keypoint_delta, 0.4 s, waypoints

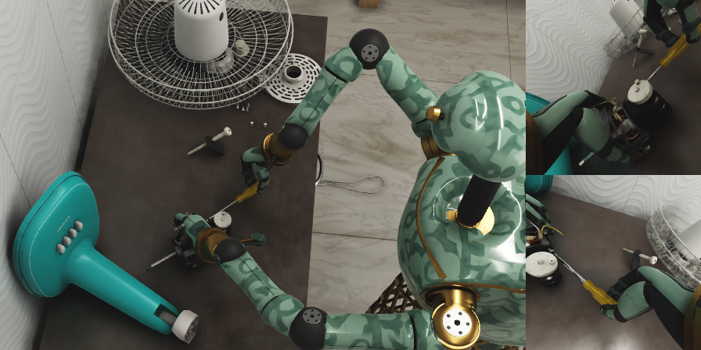R 30 1563 883, 3 93 -36, -65 29 70, 10, tips 12 26 105, 16 49 106, 4 49 105. L -87 1567 762, -12 99 12, 61 17 -78, 71, tips 4 1 103, 19 -84 106, 4 -81 105. Camera 1615, 3 86 50, 100 -3 0

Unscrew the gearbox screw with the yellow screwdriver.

R523493470447520562459502549t502518494i500487494m500497499 L500504501493498512511503489t511452490i498531502m500517499
